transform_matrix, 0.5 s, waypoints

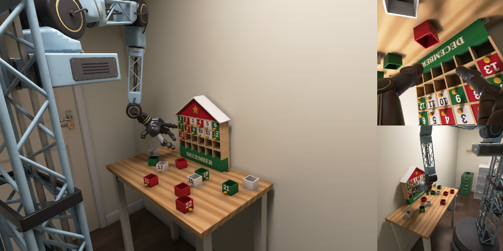R 654 112 153, 50 -44 -74, 82 52 25, 60, tips 0 -43 176, 30 125 157, 0 41 178, -30 125 157. Camera -294 -697 562, 78 57 -25, 57 -82 -7
matrix: -0.276 0.818 0.505 0.654 0.733 0.519 -0.440 0.112 -0.622 0.248 -0.743 0.153; gripper: 0.060; thumb: 0.000 -0.043 0.176; index: 0.030 0.125 0.157; middle: 0.000 0.041 0.178; ring: -0.030 0.125 0.157

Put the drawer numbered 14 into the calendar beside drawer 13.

matrix: 0.295 0.954 0.048 0.591 0.741 -0.197 -0.641 0.037 -0.603 0.225 -0.766 0.136
